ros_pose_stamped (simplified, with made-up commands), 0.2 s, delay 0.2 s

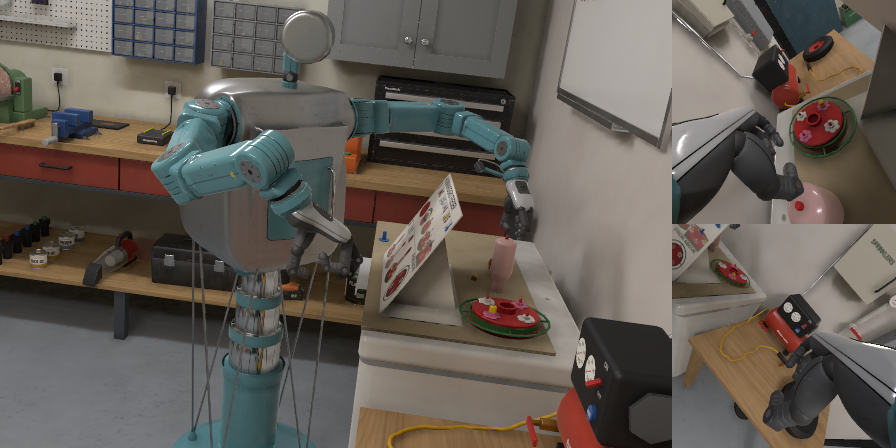R 601 -379 261, 0 0 -100, 61 79 0, 26, tips 16 18 107, 16 75 108, 6 44 74. L 484 395 181, -2 -4 -100, -90 44 0, 18, tips 17 -23 107, 17 -70 108, 6 -44 74. Base. Camera 1337 -1129 682, -66 69 -29, 70 71 10
right_pose: {position: {x: 0.6009, y: -0.3789, z: 0.2607}, orientation: {x: 0.325, y: 0.946, z: 0.002, w: 0.001}}
right_gripper: {position: 0.0260}
right_thumb: {thumb_x: 0.0162, thumb_y: 0.0185, thumb_z: 0.1067}
right_index: {index_x: 0.0162, index_y: 0.0753, index_z: 0.1079}
right_middle: {middle_x: 0.0065, middle_y: 0.0438, middle_z: 0.0738}
left_pose: {position: {x: 0.4841, y: 0.3954, z: 0.1812}, orientation: {x: 0.528, y: -0.849, z: 0.013, w: 0.021}}
left_gripper: {position: 0.0182}
left_thumb: {thumb_x: 0.0169, thumb_y: -0.0234, thumb_z: 0.1068}
left_index: {index_x: 0.0168, index_y: -0.0696, index_z: 0.1081}
left_middle: {middle_x: 0.0065, middle_y: -0.0436, middle_z: 0.0739}
base: {forward: 0.0000, left: 0.0000, turn_left: 0.000}

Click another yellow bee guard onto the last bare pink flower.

right_pose: {position: {x: 0.6009, y: -0.3789, z: 0.2608}, orientation: {x: 0.325, y: 0.946, z: 0.001, w: 0.001}}
right_gripper: {position: 0.0258}
right_thumb: {thumb_x: 0.0161, thumb_y: 0.0186, thumb_z: 0.1067}
right_index: {index_x: 0.0159, index_y: 0.0754, index_z: 0.1079}
right_middle: {middle_x: 0.0065, middle_y: 0.0438, middle_z: 0.0739}
left_pose: {position: {x: 0.4275, y: 0.4756, z: 0.1756}, orientation: {x: 0.604, y: -0.796, z: 0.012, w: 0.023}}
left_gripper: {position: 0.0185}
left_thumb: {thumb_x: 0.0168, thumb_y: -0.0235, thumb_z: 0.1068}
left_index: {index_x: 0.0167, index_y: -0.0696, index_z: 0.1081}
left_middle: {middle_x: 0.0065, middle_y: -0.0436, middle_z: 0.0741}
